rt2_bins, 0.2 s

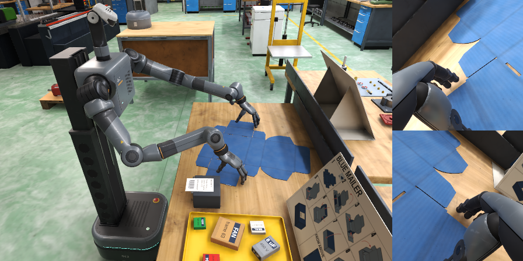R 643 -224 24, -11 2 -99, 97 -23 -11, 96, tips 17 -13 122, 29 106 123, 6 107 125, -18 107 121. L 747 237 29, -11 2 -99, -97 21 11, 96, tips 17 13 122, 29 -106 123, 6 -107 125, -18 -107 121. Base. Camera 596 -1148 843, -10 84 -53, 100 9 -4

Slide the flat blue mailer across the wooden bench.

0 129 128 127 128 128 128 0 128 128 128 128 128 128 128 128 128 128 128 128 128 128 128 128 128 128 0 128 128 128 128 128 128 128 128 128 128 128 128 128 128 128
